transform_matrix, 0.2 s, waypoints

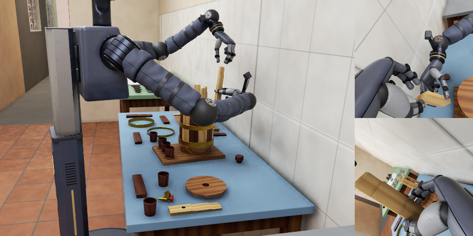R 569 -49 283, -43 90 1, 89 42 -16, 32, tips 15 24 124, 24 72 125, 6 71 125, -10 42 56, -22 42 51. L 585 -31 423, -16 -7 -99, -44 90 1, 27, tips 15 -26 124, 24 -68 125, 6 -68 125, -10 -41 66, -21 -39 60. Base. Camera -213 -1278 559, 40 87 -27, 91 -41 2
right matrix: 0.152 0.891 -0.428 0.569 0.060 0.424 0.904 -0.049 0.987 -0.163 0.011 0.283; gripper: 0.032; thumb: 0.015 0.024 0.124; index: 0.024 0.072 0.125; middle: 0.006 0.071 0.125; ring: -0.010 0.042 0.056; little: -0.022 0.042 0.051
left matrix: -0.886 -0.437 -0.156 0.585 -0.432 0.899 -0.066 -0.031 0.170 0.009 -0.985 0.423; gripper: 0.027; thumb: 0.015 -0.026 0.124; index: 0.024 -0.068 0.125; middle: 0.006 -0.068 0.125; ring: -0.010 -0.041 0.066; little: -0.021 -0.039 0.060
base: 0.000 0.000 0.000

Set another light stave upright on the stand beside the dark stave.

right matrix: 0.151 0.891 -0.428 0.569 0.062 0.423 0.904 -0.049 0.987 -0.163 0.009 0.283; gripper: 0.018; thumb: 0.016 0.045 0.118; index: 0.023 0.061 0.123; middle: 0.006 0.060 0.121; ring: -0.011 0.042 0.056; little: -0.021 0.041 0.051
left matrix: -0.886 -0.437 -0.156 0.586 -0.432 0.899 -0.066 -0.030 0.169 0.009 -0.986 0.417; gripper: 0.019; thumb: 0.015 -0.030 0.124; index: 0.024 -0.064 0.125; middle: 0.006 -0.063 0.125
